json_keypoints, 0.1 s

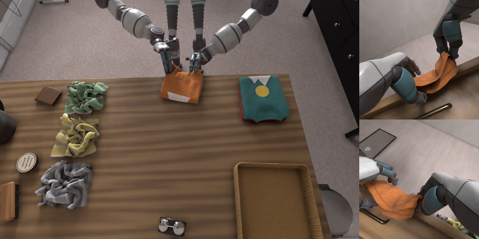R 578 -75 799, 86 21 -46, 45 11 89, 0, tips 22 46 153, 30 65 156, 7 59 154. L 590 52 775, 98 -20 -4, -4 1 -100, 64, tips 21 -16 153, 30 -100 155, 6 -101 154. Base. Camera 1242 45 1641, -41 -6 -91, -2 100 -6
{"right": {"points": [474.9, -100.1, 854.5, 574.0, -76.3, 790.4, 583.0, -74.1, 808.1], "thumb": [21.8, 45.5, 153.1], "index": [30.1, 65.0, 155.6], "middle": [7.4, 58.8, 153.8]}, "left": {"points": [472.8, 76.5, 779.6, 588.5, 52.5, 732.7, 591.8, 51.4, 816.8], "thumb": [21.1, -15.9, 153.1], "index": [30.0, -100.1, 154.7], "middle": [5.7, -100.8, 154.5]}, "base": [0.0, 0.0, 0.000]}

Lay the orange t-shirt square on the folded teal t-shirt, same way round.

{"right": {"points": [475.0, -100.1, 854.4, 574.0, -76.2, 790.1, 583.0, -74.1, 807.9], "thumb": [25.9, 82.6, 136.1], "index": [27.7, 37.0, 141.8], "middle": [6.6, 48.1, 147.2]}, "left": {"points": [473.5, 77.2, 784.7, 589.2, 53.2, 737.7, 592.5, 52.1, 821.7], "thumb": [21.1, -15.1, 153.1], "index": [30.1, -100.8, 154.4], "middle": [5.7, -101.4, 154.1]}}
